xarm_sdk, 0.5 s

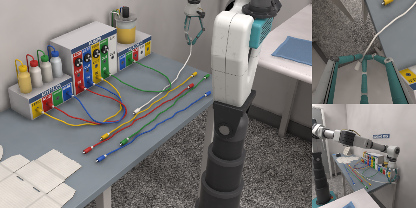R 448 -742 857, 0 1 -100, 90 43 0, 3, tips 0 -12 200, 4 3 200, -6 5 199. Base. Camera -275 1092 1795, 37 -75 -55, -89 -46 3
arm.set_servo_cartesian([448.0, -741.8, 857.4, 179.7, -0.2, 115.3])
arm.set_gripper_position(16)
arm.move_thumb(0.0, -11.6, 199.8)
arm.move_index(3.6, 3.3, 200.2)
arm.move_middle(-5.6, 5.0, 198.6)
base.move(0.0, 0.0, 0.0)

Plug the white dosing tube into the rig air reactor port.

arm.set_servo_cartesian([479.3, -705.4, 862.7, 180.1, 0.4, 138.8])
arm.set_gripper_position(0)
arm.move_thumb(0.0, -5.4, 198.0)
arm.move_index(-4.1, -2.6, 196.4)
arm.move_middle(-2.1, 0.9, 197.0)
base.move(0.1, 0.1, 0.0)
